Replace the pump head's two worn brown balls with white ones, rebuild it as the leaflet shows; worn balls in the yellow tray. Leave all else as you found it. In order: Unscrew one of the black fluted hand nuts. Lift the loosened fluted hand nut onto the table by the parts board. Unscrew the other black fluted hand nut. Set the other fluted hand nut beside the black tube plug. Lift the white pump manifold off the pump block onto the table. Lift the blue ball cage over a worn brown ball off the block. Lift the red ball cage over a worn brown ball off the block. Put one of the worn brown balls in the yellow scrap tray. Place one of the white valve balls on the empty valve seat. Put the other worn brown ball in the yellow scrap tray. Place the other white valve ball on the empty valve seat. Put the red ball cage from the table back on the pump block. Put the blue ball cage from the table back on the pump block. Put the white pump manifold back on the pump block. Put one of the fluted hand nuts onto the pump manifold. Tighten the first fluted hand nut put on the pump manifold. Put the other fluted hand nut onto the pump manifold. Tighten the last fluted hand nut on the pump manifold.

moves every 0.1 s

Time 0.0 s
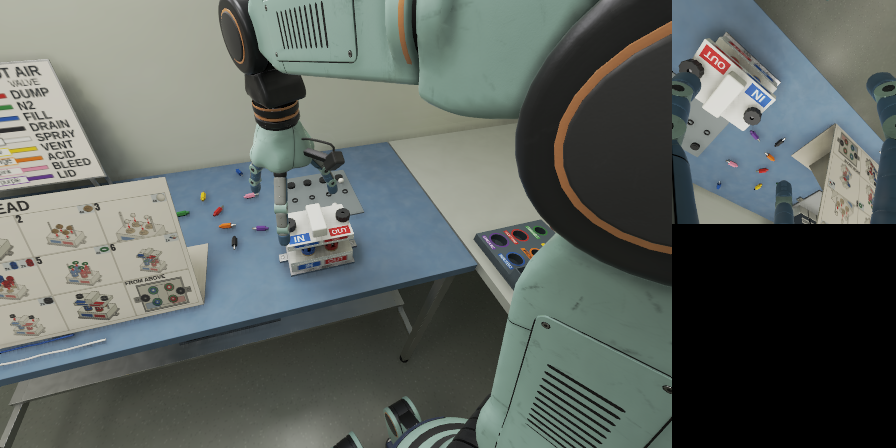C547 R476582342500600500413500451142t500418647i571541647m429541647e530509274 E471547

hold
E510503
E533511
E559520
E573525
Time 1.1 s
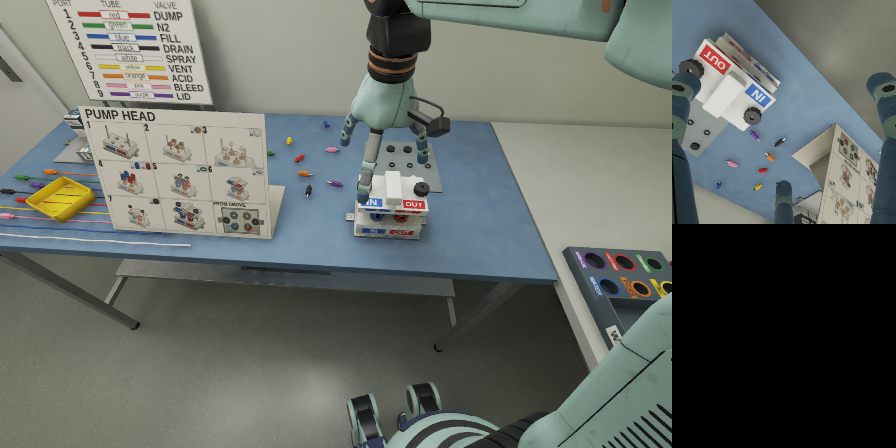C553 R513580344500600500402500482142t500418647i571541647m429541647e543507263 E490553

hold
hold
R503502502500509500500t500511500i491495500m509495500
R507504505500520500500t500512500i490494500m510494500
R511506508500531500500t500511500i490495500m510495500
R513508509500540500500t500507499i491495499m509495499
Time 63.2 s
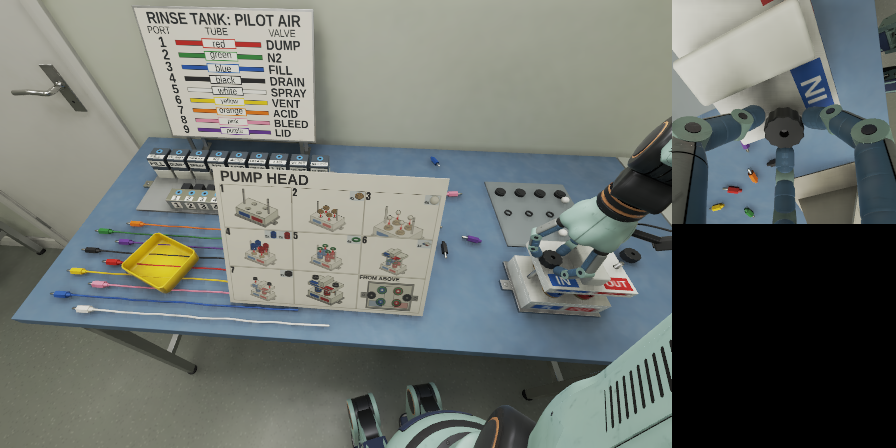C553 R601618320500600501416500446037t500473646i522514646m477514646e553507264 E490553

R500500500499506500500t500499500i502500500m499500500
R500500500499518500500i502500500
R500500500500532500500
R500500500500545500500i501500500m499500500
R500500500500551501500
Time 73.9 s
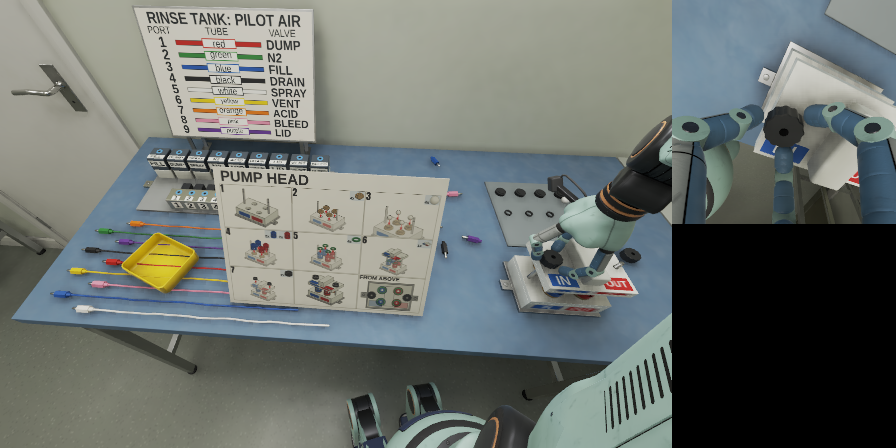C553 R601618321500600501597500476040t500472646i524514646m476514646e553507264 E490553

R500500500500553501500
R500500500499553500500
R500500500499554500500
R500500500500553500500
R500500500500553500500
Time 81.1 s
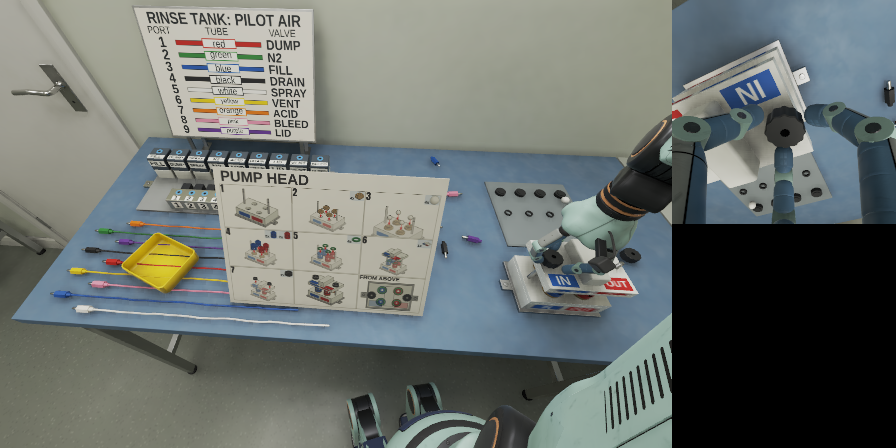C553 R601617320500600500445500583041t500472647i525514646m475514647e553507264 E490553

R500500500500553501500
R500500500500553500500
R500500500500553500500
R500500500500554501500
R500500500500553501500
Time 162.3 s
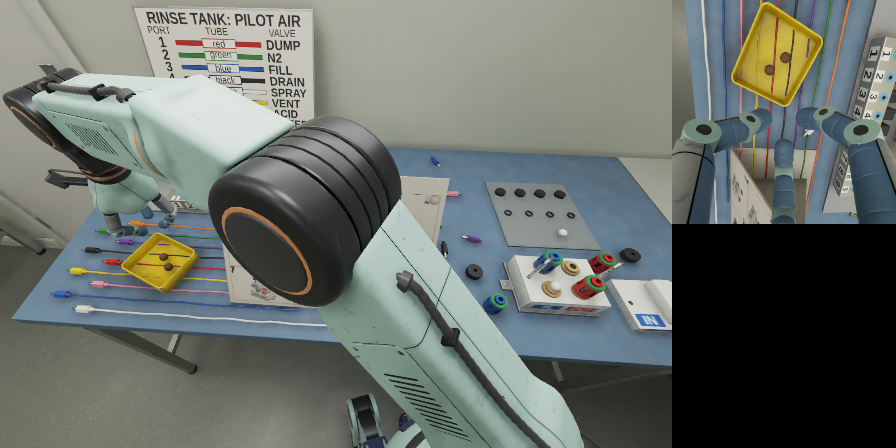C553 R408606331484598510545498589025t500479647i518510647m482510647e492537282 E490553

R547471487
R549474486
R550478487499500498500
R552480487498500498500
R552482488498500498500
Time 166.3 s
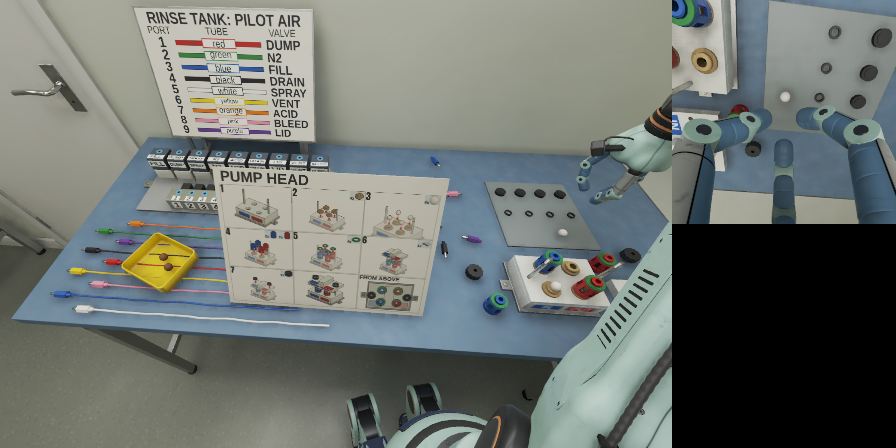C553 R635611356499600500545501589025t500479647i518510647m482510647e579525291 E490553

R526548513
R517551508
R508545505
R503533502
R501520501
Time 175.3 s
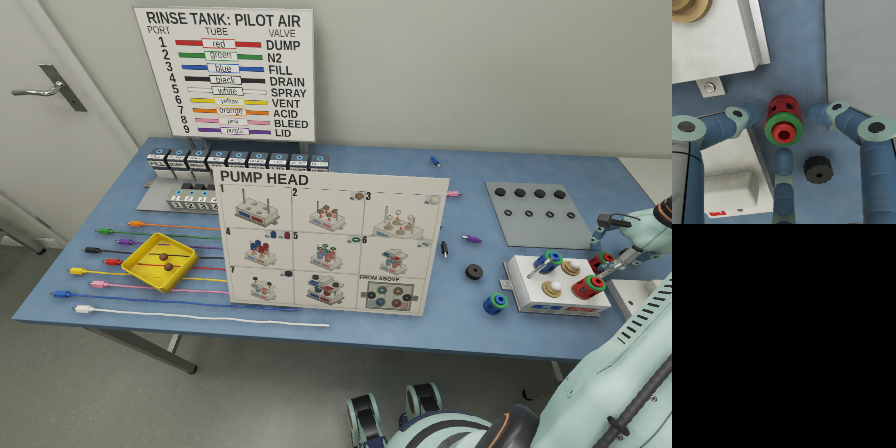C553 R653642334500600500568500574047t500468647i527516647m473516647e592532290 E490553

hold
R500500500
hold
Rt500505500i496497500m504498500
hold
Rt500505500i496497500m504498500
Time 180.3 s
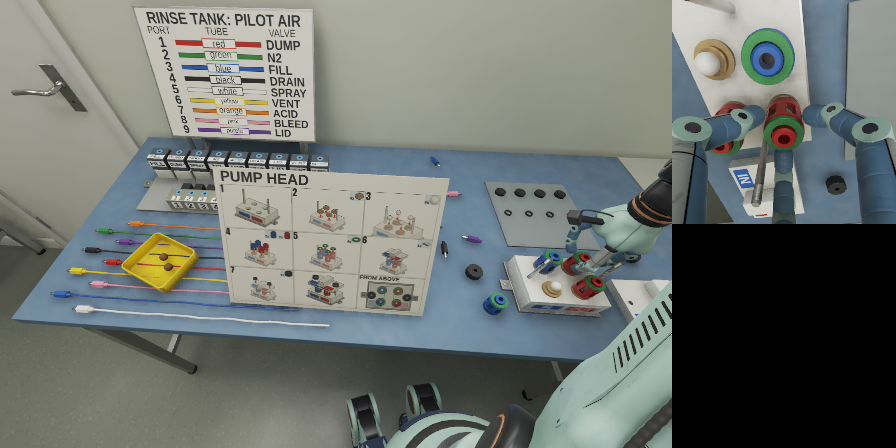C553 R626629326500600500568500574041t500472646i524514647m475514646e571516279 E490553

Rt500497500i503502500
R500498500
R500492500
R500484500
R499477499500499500500
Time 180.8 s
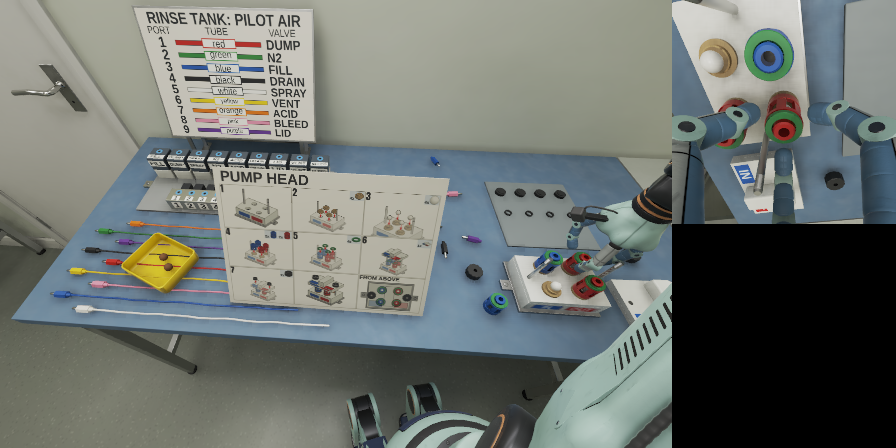C553 R626626326500600500568500574047t500469647i527516647m472515646e570515278 E490553

R495471498500497500500
R482468493500489500500
R469468488500479500500
R457476483500471500500
R451488480500467500500
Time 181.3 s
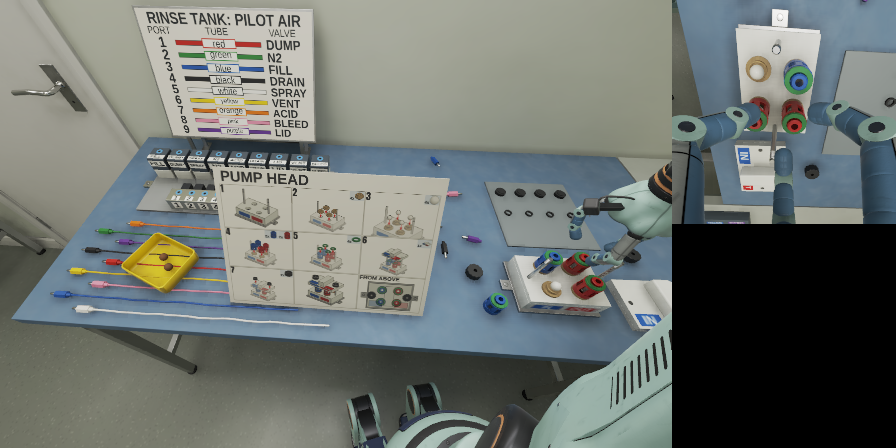C553 R614610321500600501544499590047t500469646i527516647m472515646e557508266 E490553

R449499479499465500500
R450508480499465500500
R451516481499466501500
R455524483500469501500
R467533487500477501500
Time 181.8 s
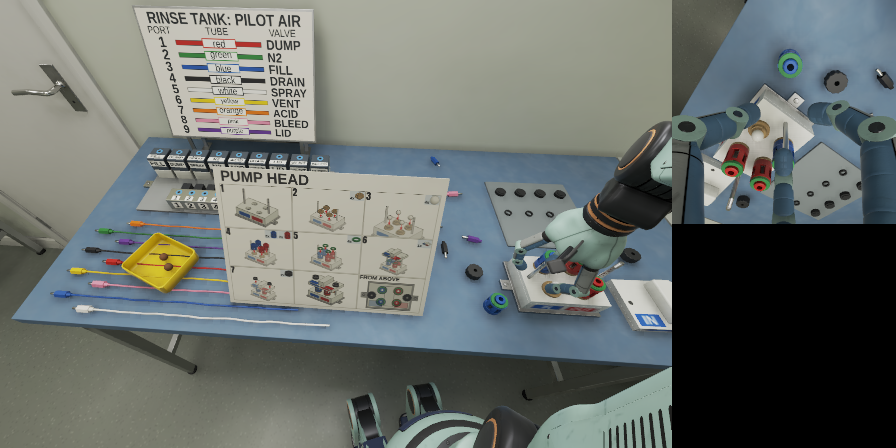C553 R590614311501600500488500599047t500469646i527516647m472515646e544504251 E490553

R480538492499486501500
R490533497499493501500
R497522499
R500513499
R501507500
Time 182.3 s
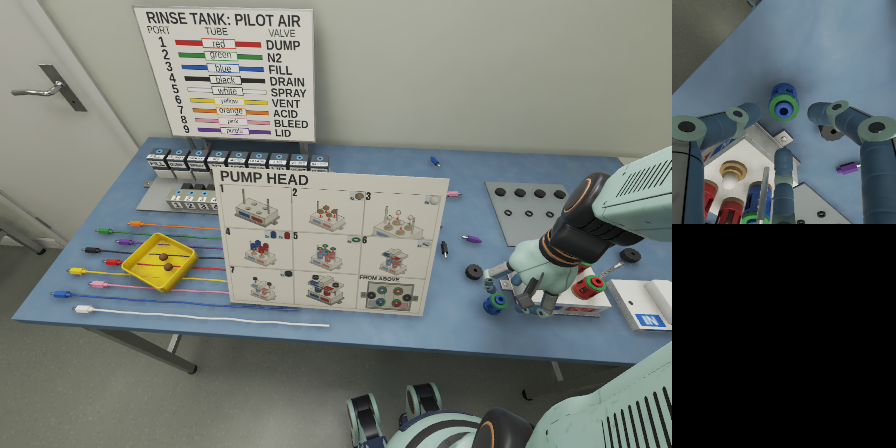C553 R582630308500600499469501595047t500469646i527516647m472515646e547505257 E490553

hold
hold
R500500500
hold
R500501500
R500508501501500500500
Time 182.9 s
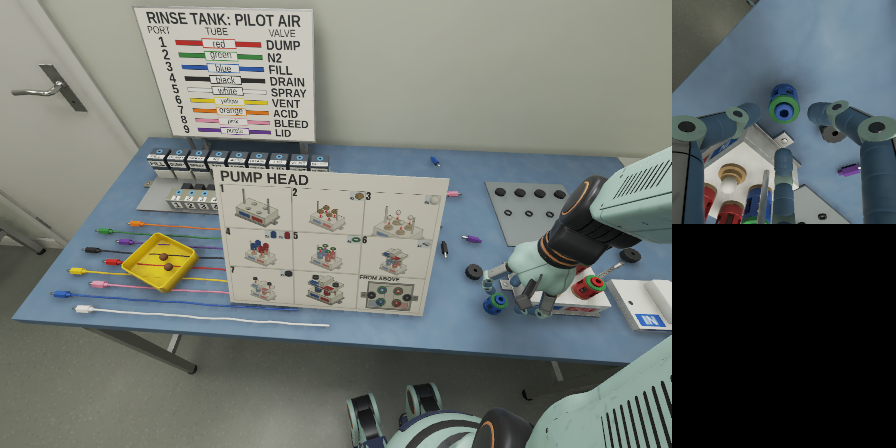C553 R582631308500600500469500595047t500469646i527516647m472515646e547505258 E490553

R501517501
R501521501
R500521500
R500516500
R500511500
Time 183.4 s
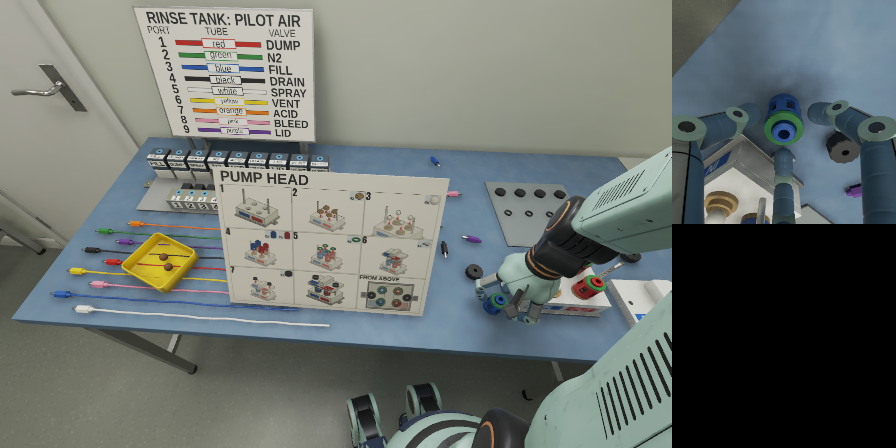C553 R582641308500600500469500595047t500469646i527516647m472515646e552508266 E490553

R500505500
hold
hold
Rt500505500i496497500m504498500
hold
Rt500505500i496498500
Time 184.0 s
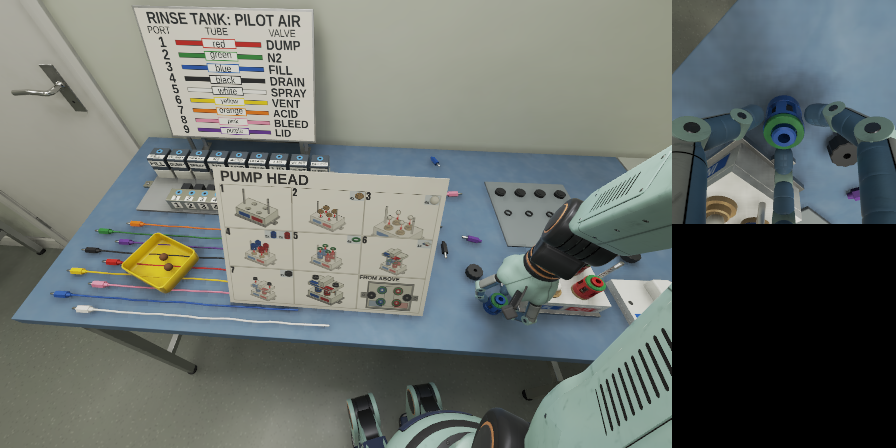C553 R582642308500600500469500595040t500473646i524514647m475514646e552508267 E490553

Rt500505500i496498500m504498500
Rt500505500i496498500m504498500
Rt500505500i496498500
Rt500499500i500499500m504498500
Rt500502499i498498499m501499500
Rt500505498i493496497m505497498
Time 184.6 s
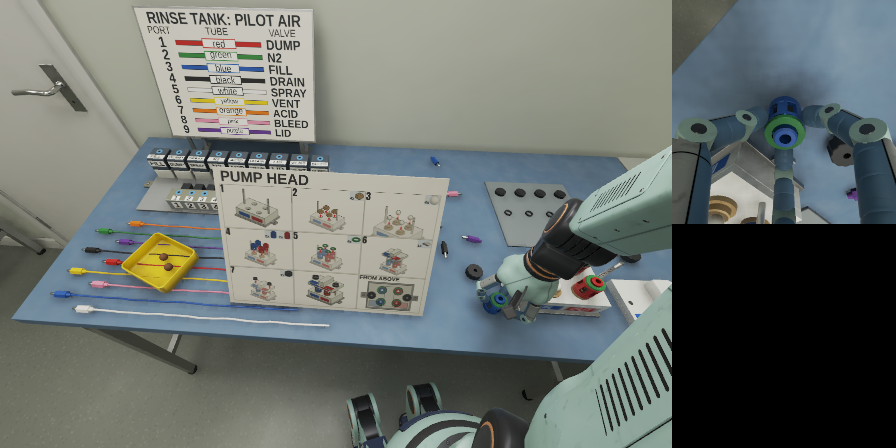C553 R582642308500600500469500595034t500475647i522513647m479512647e552508267 E490553

Rt500510497i489494495m508495496
R500499500t500507498i491495497m507496497
R500491500i492495497
R501481500
R506469500m507497497
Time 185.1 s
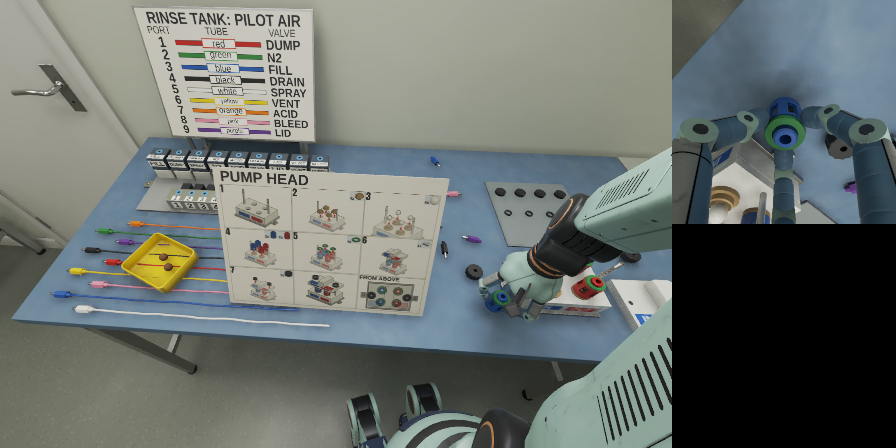C553 R582638308500600501469499595031t500477647i521513647m479511646e551507263 E490553

R512459501
R520453503
R526454504t500507497i490493496m508496497
R533456505t500508496i489493495m509495496
R537462506t500509496m510495496
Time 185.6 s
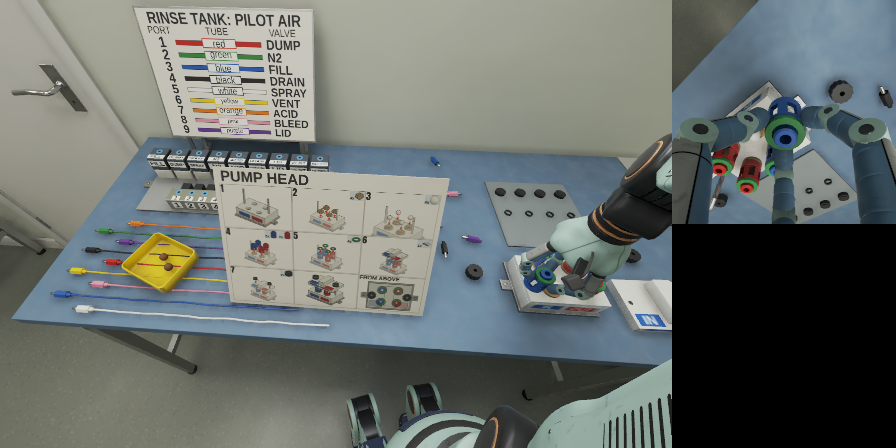C553 R594614310500600501470499595031t500478646i521512647m480512646e545505254 E490553

R541476507i489493495
R540491506t500508497
R528505504m510494496
R512513502
R503512501t500507498i490493496m508495497
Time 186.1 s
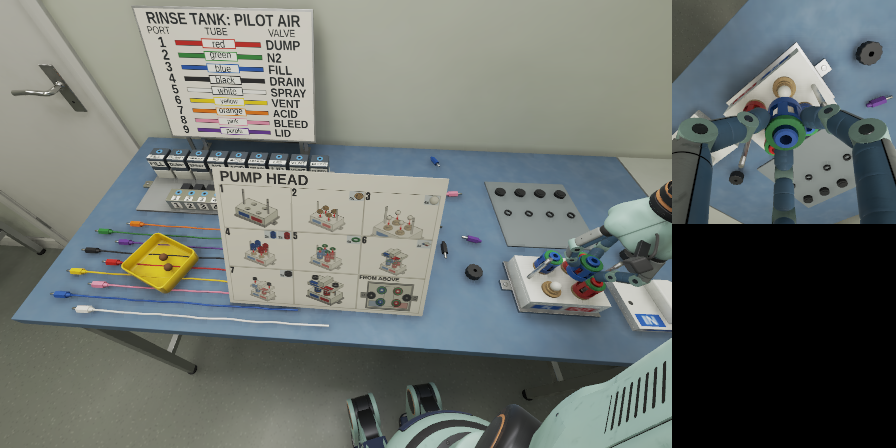C553 R610611313499600500470500595031t500478646i521513647m480512646e552506261 E490553

R500507501t500505498i492494496m506497497
R500503500i492494497
Rt500506498i492495497
hold
hold
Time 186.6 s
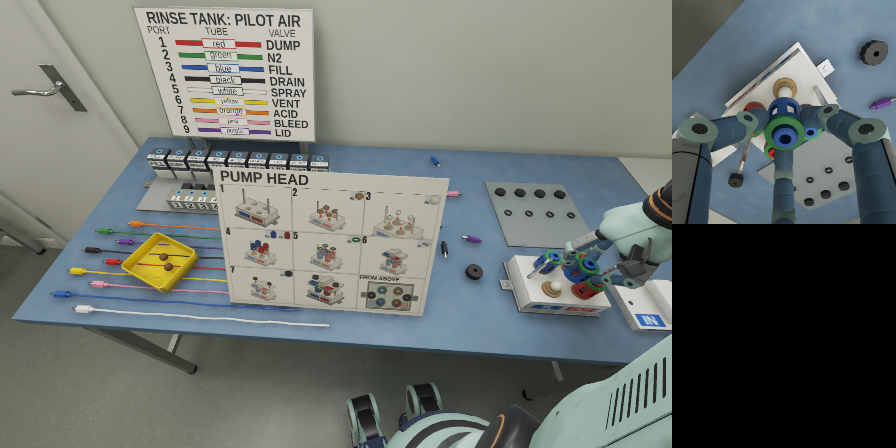C553 R610613313500600500469500595031t500477646i521512647m480512646e553507262 E490553

R500510501
R500519501
R500524501
R500523501
R500520500
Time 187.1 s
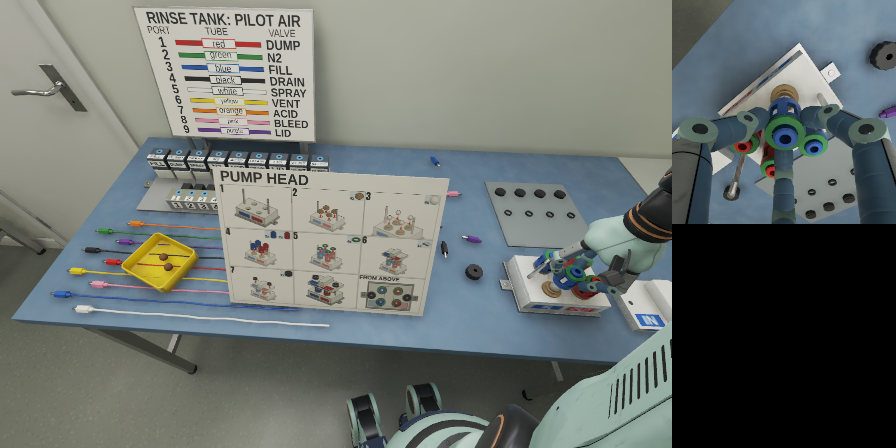C553 R610622313500600500470500595031t500477647i521512647m479512646e557508266 E490553

R500516500500500499500t500507497i491494496m508496497
R500512500t500506498i492495497m506497498
R500508500
R500506500
R500505500
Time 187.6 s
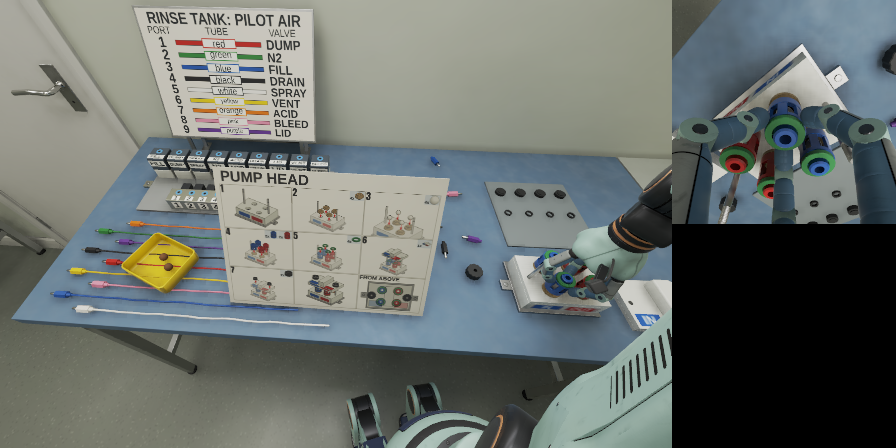C553 R610628313501600500470500595031t500477647i521512647m479512646e559509269 E490553

R500503500
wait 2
Rt500505498i494496497m505497498
Rt500502499i498499499m502499499
Rt500499500i501501500m499501500
Rt500497500i503502500m497502500
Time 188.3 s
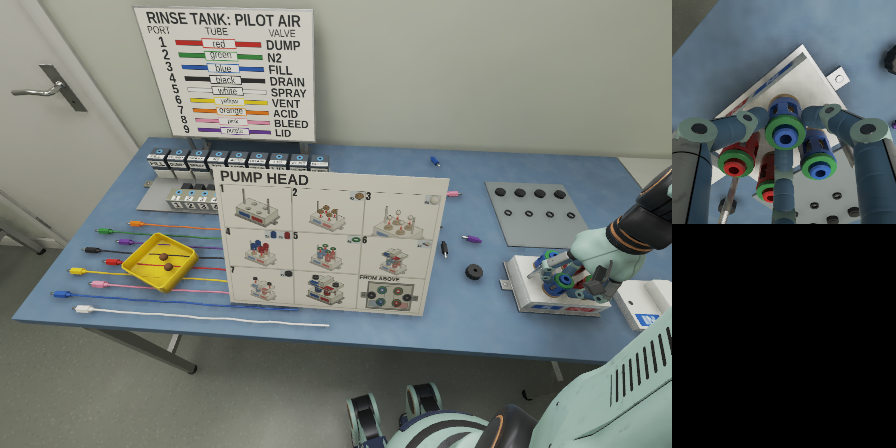C553 R610629313501600500470500595034t500476647i522513647m478512646e559509269 E490553

Rt500495500i504502500m496503500
Rt500493500i505502500m494503500
Rt500495500i503501500m497502501
hold
R500499500
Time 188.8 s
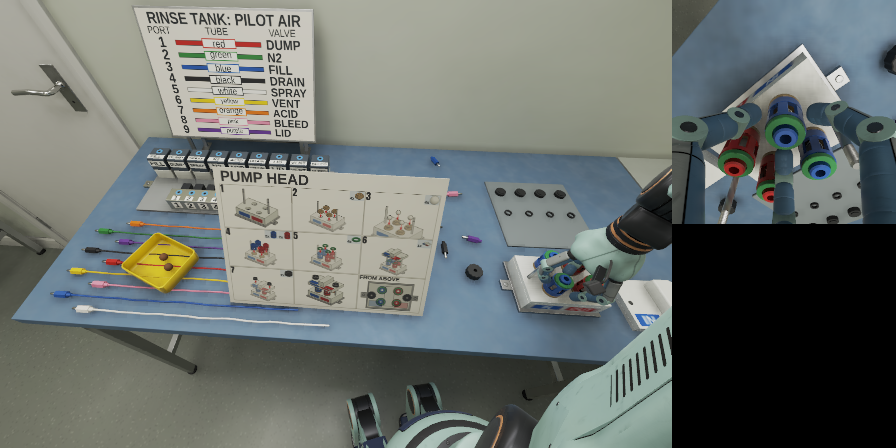C553 R610629313501600500469500595045t500470647i527515647m474515647e559509269 E490553

R500493500
R500485500
R501478499
R503474499500499500500
R513469499500496501500
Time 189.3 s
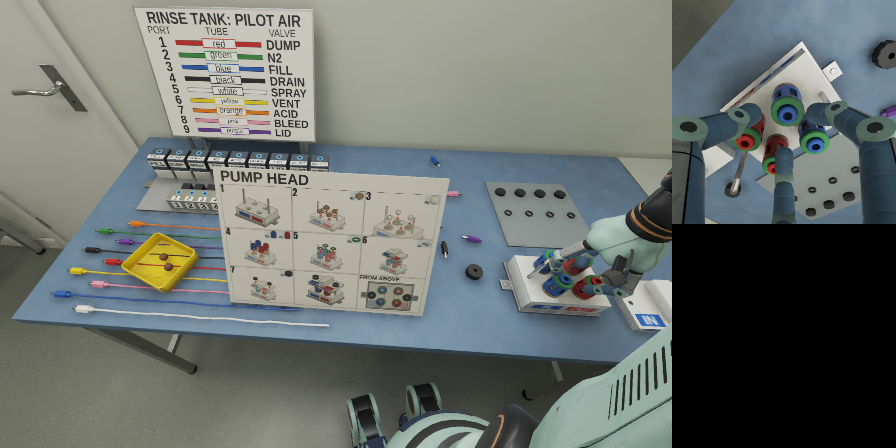C553 R611618313501600500468500595045t500469647i527515647m474515647e556508265 E490553

R525466499500492500500
R539477498500488500500
R548493498500485500500
R553505498499484500500
R551512498499484499500
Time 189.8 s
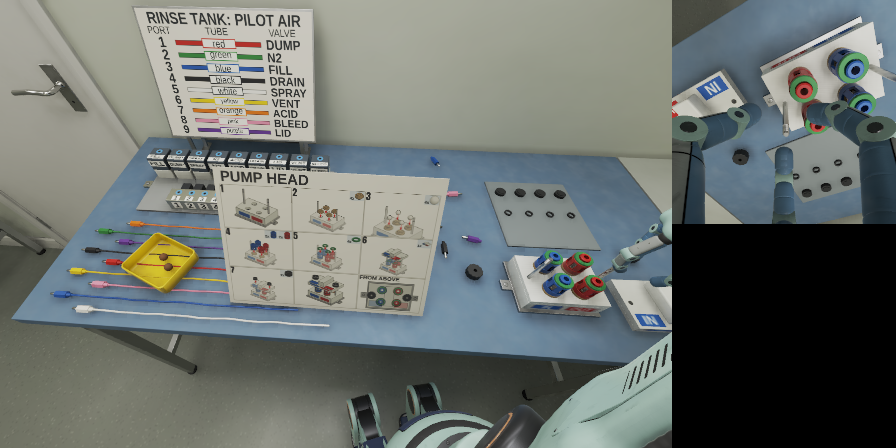C553 R634612312500600500446500584045t500469647i527515647m474515647e566510269 E490553

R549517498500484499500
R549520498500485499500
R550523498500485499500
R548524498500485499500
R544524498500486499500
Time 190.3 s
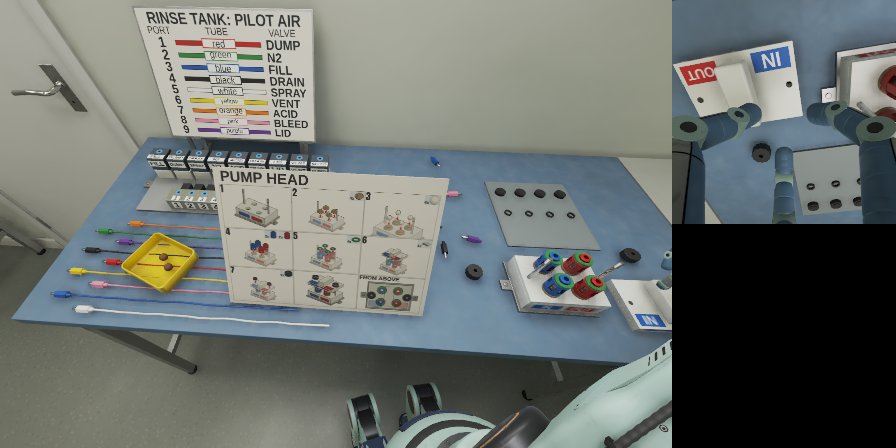C553 R661623311499600500424500565045t500469647i527515647m474515647e588521276 E490553

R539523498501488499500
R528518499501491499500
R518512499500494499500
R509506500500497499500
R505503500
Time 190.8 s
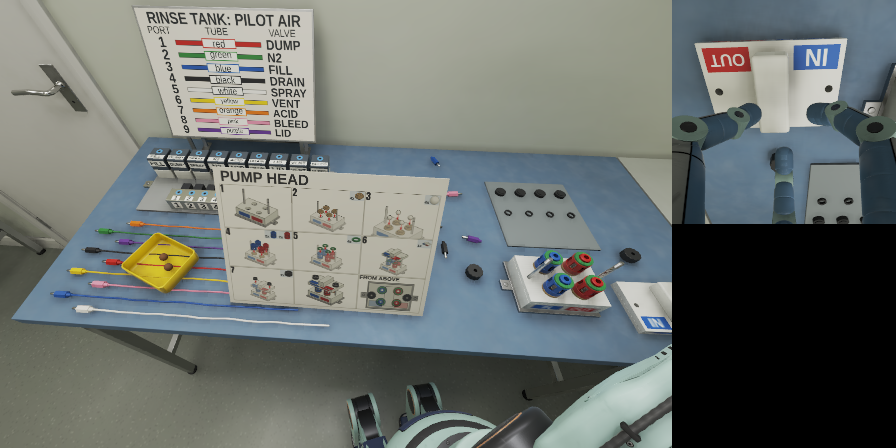C553 R672630311500600500417500555045t500469647i527515647m474515647e599529279 E490553

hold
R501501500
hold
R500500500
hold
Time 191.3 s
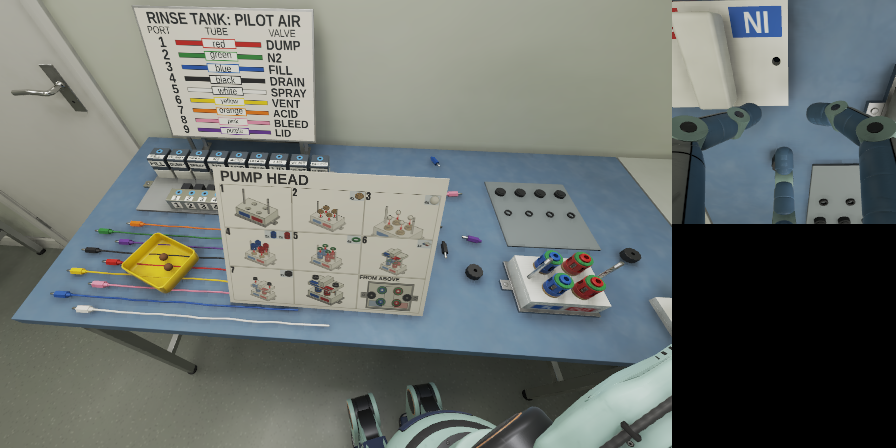C553 R672630311500600500417500555045t500469647i527515647m474515647e600530279 E490553

hold
hold
R507500495500499500500t500493500i506503500m494503500
R516500490t500482500i516509500m484509500
R526500484
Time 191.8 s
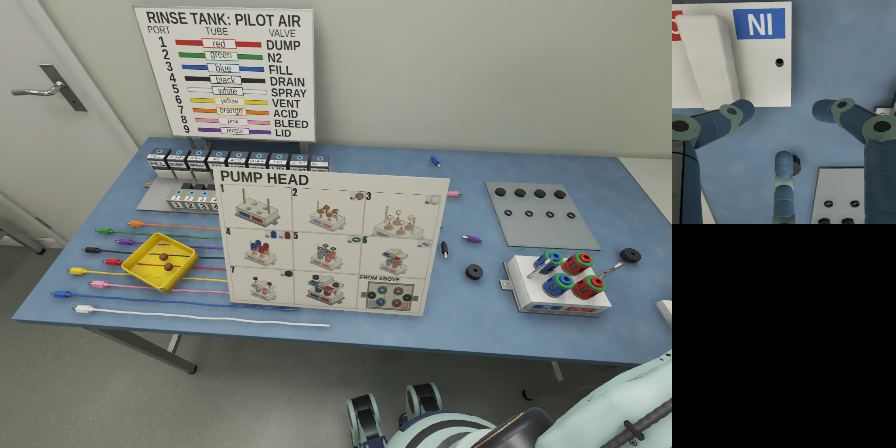C553 R676630308500600500416500555056t500463647i531518647m469518647e602531278 E490553

R532500479500499500500t500488500
R533500478
R528500482500499499500
R519500488
R513500492
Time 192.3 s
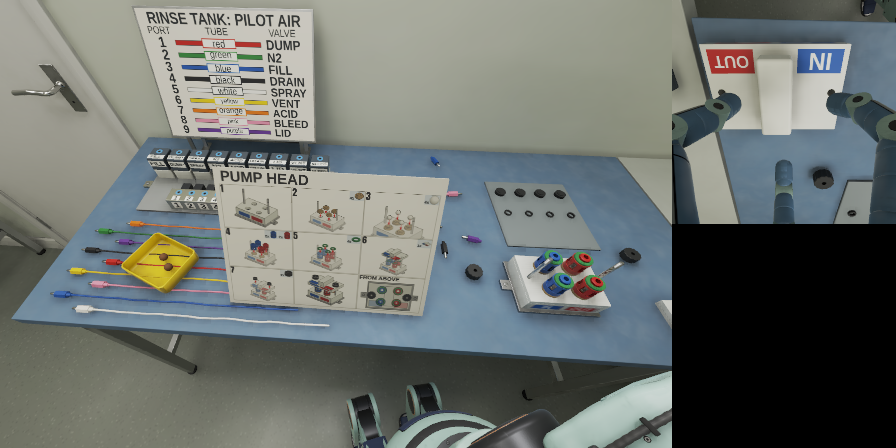C553 R691630299500600500415500553081t500451647i542524647m458524647e612538274 E490553

R507500495
R504500497
hold
hold
hold
R501509501
